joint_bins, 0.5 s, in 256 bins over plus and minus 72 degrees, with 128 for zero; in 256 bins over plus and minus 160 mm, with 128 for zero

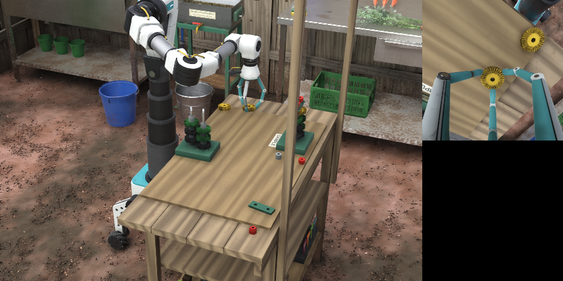R joints 75 36 -88 121 76 -91 -7, 474 -56 67, 0 0 -100, -5 100 0, 51, tips 0 -32 198, 27 16 199, -27 16 199. Torso joints 419. Base. Camera 1269 -2302 1290, -34 79 -51, 92 40 0

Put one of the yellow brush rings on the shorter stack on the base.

138 152 139 142 146 120 117 53 128 125 128 131 130 129 125 129 129 128 128 128 128
